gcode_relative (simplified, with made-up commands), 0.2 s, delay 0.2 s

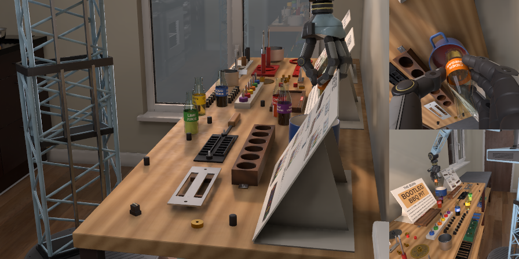R 803 416 200, 15 -9 -99, 96 24 12, 37, tips 0 -24 173, 30 23 177, 0 37 179, -30 12 174. Base. Camera 1930 -724 546, -81 51 -30, 54 84 -3

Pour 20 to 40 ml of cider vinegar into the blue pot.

G91 G1 X-3.7 Y8.1 Z-3.1 A10.0 B1.7 C0.2 S22.4
